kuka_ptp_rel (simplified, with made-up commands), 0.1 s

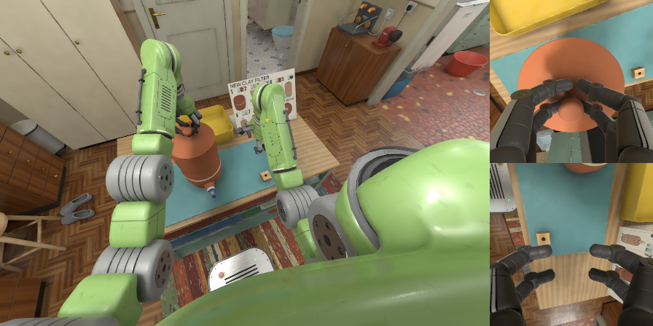R joints 7 -24 89 57 125 143 116, 508 -245 257, 20 0 -98, 98 2 20, 45, tips 19 -31 131, 18 30 130, -18 31 131, -18 -31 131. L joints -21 38 63 13 119 149 -149, 604 -1 337, 0 0 -100, -33 -95 0, 4, tips 18 14 140, 18 -6 139, -18 -17 145, -18 17 145. Torso joints 800. Base. Camera 100 -27 813, 50 -20 -84, -38 -93 0

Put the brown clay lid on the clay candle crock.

R: PTP_REL {A1 0.00, A2 0.06, A3 -0.03, A4 -0.04, A5 0.01, A6 -0.01, A7 0.01}
L: PTP_REL {A1 0.00, A2 0.06, A3 -0.09, A4 0.01, A5 0.02, A6 -0.02, A7 0.02}
L: GRIP(58.1)
L: SET_thumb({thumb_x -0.1, thumb_y 1.3, thumb_z 0.0})
L: SET_index({index_x 0.0, index_y -1.8, index_z -0.3})
L: SET_middle({middle_x 0.0, middle_y -3.7, middle_z 0.0})
L: SET_ring({ring_x 0.0, ring_y 4.2, ring_z 0.0})
